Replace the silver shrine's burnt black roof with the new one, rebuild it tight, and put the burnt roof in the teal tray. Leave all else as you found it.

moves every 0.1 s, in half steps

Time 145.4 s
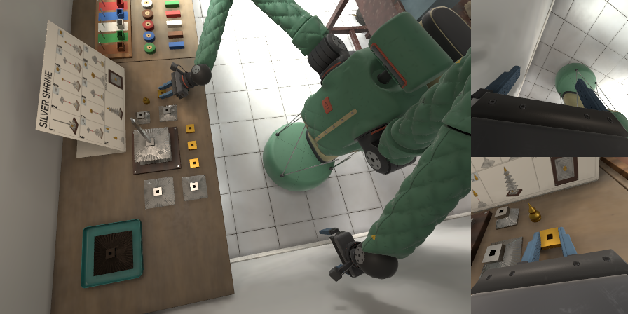C572 R429717396413547485483500598035e515660520 L596691233500600500462500592110e619550323

R502476499
R502454496
R502428485e495474489
R501410471e489462479
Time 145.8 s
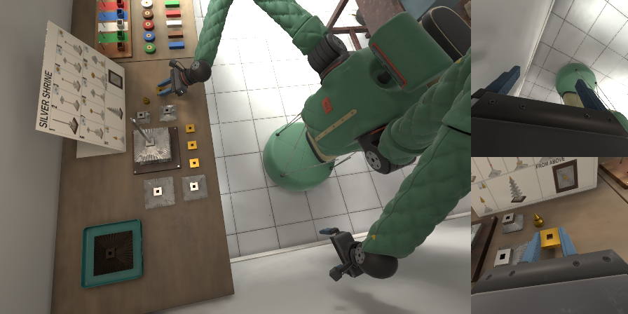C572 R429709395413547484482500598035e515657520 L596691234500600500462500592110e619550323

R500400458e482456467
R500402451e478454462
R501400445e476450454
R500404443e475450449
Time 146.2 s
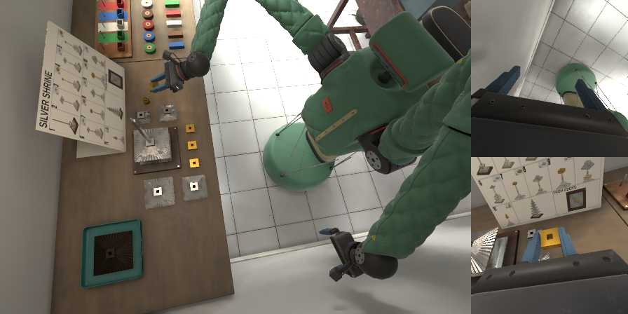C572 R429689385413547485483500598035e512647513 L596691233500600500462500592110e619549322

R501402438e474450443
R502404435e476448442
R503406432e477446437
R503412432e479448436
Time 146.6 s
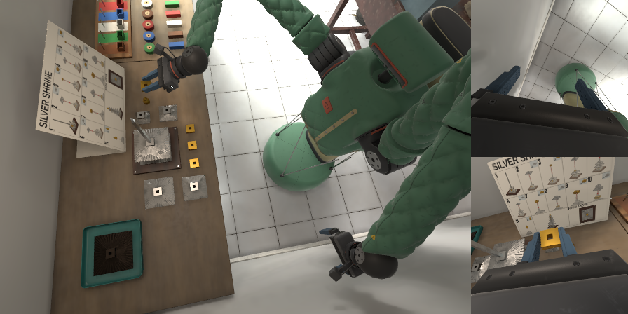C572 R429670371413547485483500598035e508635501 L596691233500600500462500592110e619549323

R503412430e479448428
R504416427e479450426
R505420421e480452423
R506422416e481454417
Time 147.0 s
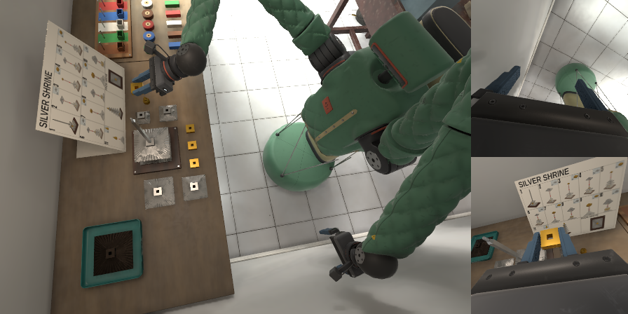C572 R429653356413547485483500598035e504623487 L596691233500600500462500592110e619549323

R507430413e483458412
R508438410e483462409
R511456408e482468407
R512476410e482478410
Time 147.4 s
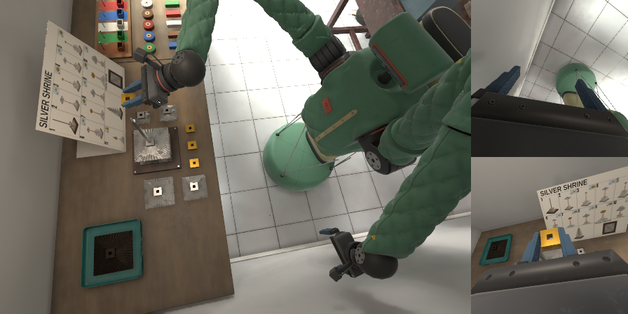C572 R430641337413548485483500598035e501614469 L596691233500600500462500592110e619549323

R510500433
R507518462
R503516489
hold
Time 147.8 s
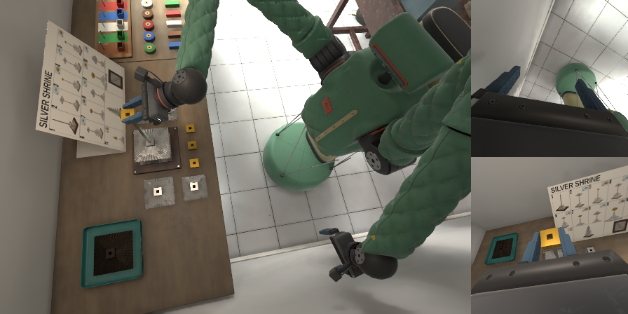C572 R431643327413547485483500598035e499613460 L596691233500600500462500592110e619549323

hold
hold
R505508497
R505522497
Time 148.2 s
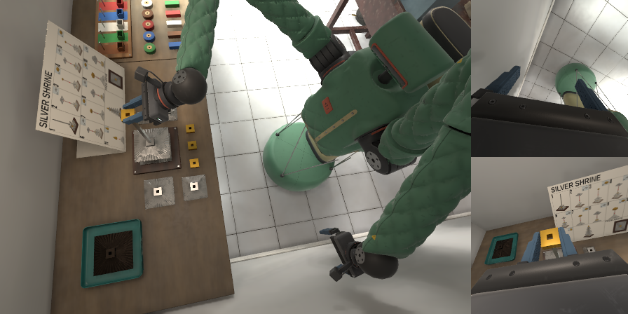C572 R431643327413547485482500598035e499614460 L596691233500600500462500592110e619549323

R504534500
R503538501e489516490
R503546501
R503558498
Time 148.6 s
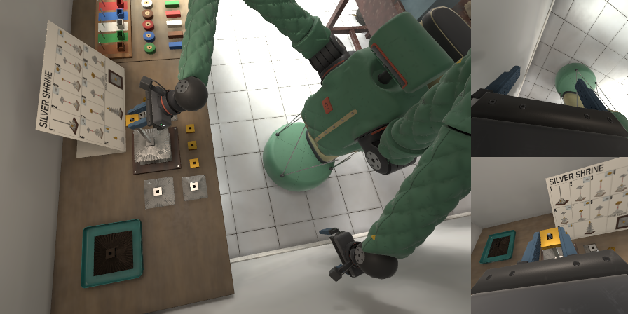C572 R431652327413547485483500598035e497617460 L596691233500600500462500592110e619549323

R503576498e478538488
R503590498e477540486
R503596498e477544486
R503598498e476548484
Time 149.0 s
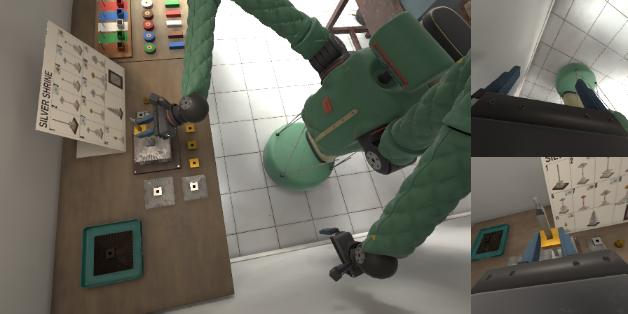C572 R431668327413547485483500598035e493624459 L596691233500600500462500592110e619549323

R503592498e477548486
R502582499e479544485
R503562498
R503538498
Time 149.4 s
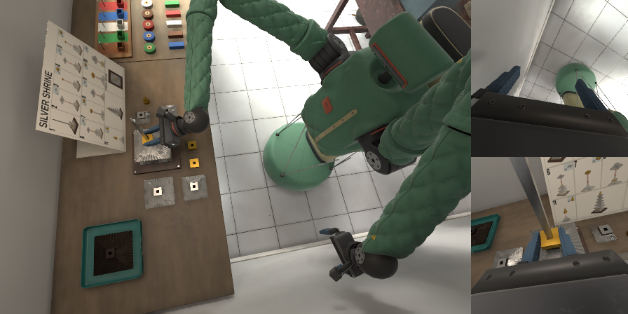C572 R431689327413547485483500598035e490632457 L596691233500600500462500592110e619549323

R504516500
hold
hold
R502496499500502500519
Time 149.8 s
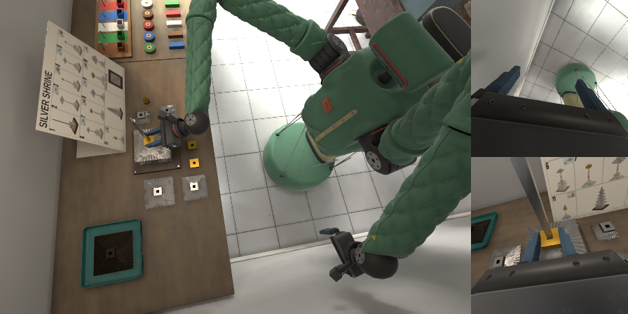C572 R431692327413547485483500599035e489634457 L596691233500600500462500592110e619549323

hold
R503496498500500500500
hold
R504494500
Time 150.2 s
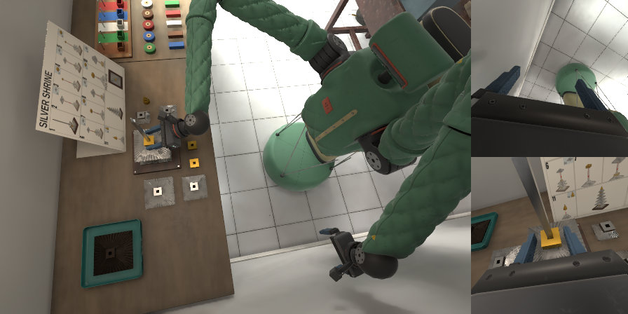C572 R431692327413547485483500599054e489634457 L596691233500600500462500592110e619549323

R518490503
R534482505e503492501
R550474501e505484497
R563472491e504484488
